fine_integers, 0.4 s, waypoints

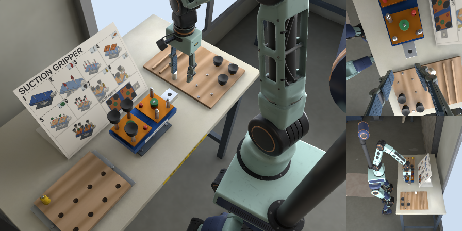R 388 -168 1003, 0 0 -100, 99 -14 0, 56. Base. Camera 43 483 1794, 29 -50 -82, -86 -51 0
38762,-16812,100330,-23735,-20544,-52,5601,0,0,0

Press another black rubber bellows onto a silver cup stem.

32586,-28904,94018,-23769,-20550,35,5602,-18,8,0
